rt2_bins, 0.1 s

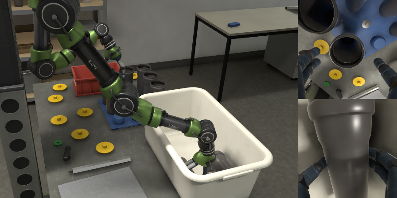R 522 -403 54, -50 0 -87, -86 8 50, 68, tips 0 -43 145, 12 42 146, -12 42 147. L 383 262 251, -2 1 -100, 74 -67 -2, 102, tips 0 60 145, 12 -59 147, -12 -59 146. Base. Camera -37 -1298 1038, 32 80 -50, 93 -35 4

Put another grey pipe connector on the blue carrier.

0 128 127 136 128 128 128 148 128 128 128 128 128 128 128 128 128 128 128 128 128 128 128 48 128 128 128 128 128 128 128 128 128 128 128 128
